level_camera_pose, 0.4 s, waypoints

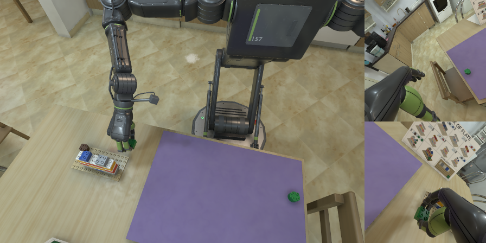R -196 674 337, 0 100 -1, -23 -1 -97, 26, tips 15 28 124, 24 68 125, 6 68 124, -10 43 56, -22 42 51. L 547 433 241, 0 100 0, 11 0 99, 96, tips 15 12 123, 21 -106 124, 4 -106 125, -13 -107 122, -28 -104 102. Base. Camera 738, -1 85 53, 100 1 0
R451668334500600499477499403026t500500500i500500500m500500500r500500500l500500500 L637608310500600500511500599096t500500500i500500500m500500500r500500500l500500500 B500500500

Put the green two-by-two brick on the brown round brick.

R415667339499600500475500403010t503530488i498484495m500485494
